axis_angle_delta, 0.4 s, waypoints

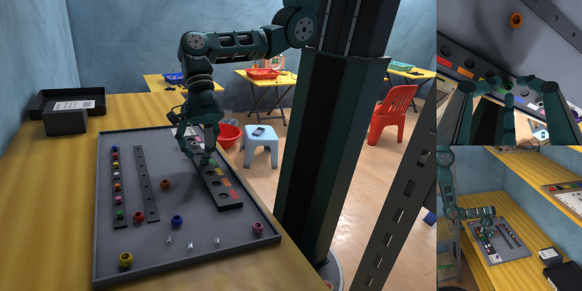R 368 12 56, 0 0 -100, -18 -98 0, 31, tips 0 -24 152, 21 12 152, -21 12 153. Base. Camera 671 536 394, -50 -74 -46, -84 54 5

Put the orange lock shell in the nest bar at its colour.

position: 7.7 1.9 0.0; rotation: 0.00 0.00 -1.00 26.5; gripper: 3.2; thumb: 0.0 0.0 0.0; index: 0.0 0.0 0.0; middle: 0.0 0.0 0.0
base: 0.0 0.0 0.0
